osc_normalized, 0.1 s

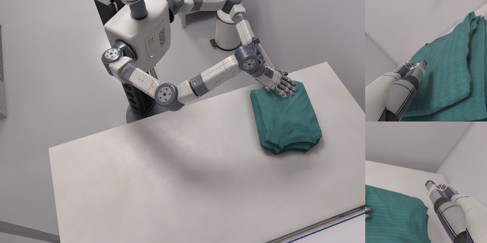R 693 18 339, 0 14 -99, 95 30 4, 29, tips 56 104 74, 27 143 96, 4 154 102, -18 145 97, -40 123 85. L 668 210 49, 37 -13 -92, -86 32 -40, 29, tips 55 -104 74, 27 -143 97, 4 -153 102, -17 -142 101, -40 -123 85. Base. Camera 810 -722 1333, -29 37 -89, 83 56 -4

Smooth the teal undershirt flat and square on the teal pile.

[0.000, 0.000, 0.000, 0.000, 0.000, 0.000, 0.38, 0.000, 0.000, 0.000, 0.000, 0.000, 0.000, 0.000, 0.000, 0.000, 0.000, 0.000, 0.000, 0.000, 0.000, 0.000, 0.015, 0.039, -0.011, -0.006, -0.009, -0.043, 0.40, 0.000, 0.000, 0.000, 0.000, 0.000, 0.000, 0.000, 0.000, 0.000, 0.000, 0.000, 0.000, 0.000, 0.000, 0.000, 0.000, 0.000, 0.000]
